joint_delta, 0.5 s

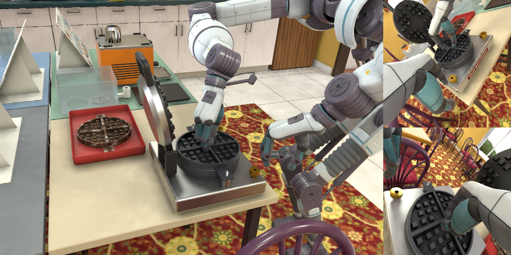R joints 109 7 -94 101 52 -59 48, 596 318 111, 0 1 -100, 57 82 0, 3, tips 22 42 153, 24 75 154, 9 56 79. L joints 43 121 -55 140 23 -13 74, 419 447 126, 0 0 -100, -96 27 0, 26, tips 21 -26 153, 22 -90 155, 9 -54 92. Torso joints 397. Camera 750 1134 640, -11 -86 -50, -99 10 4

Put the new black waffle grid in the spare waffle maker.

R503501503504503496500503t500497500i500502500m500500500 L459479557494523474495501t500500500i500501500m500500500
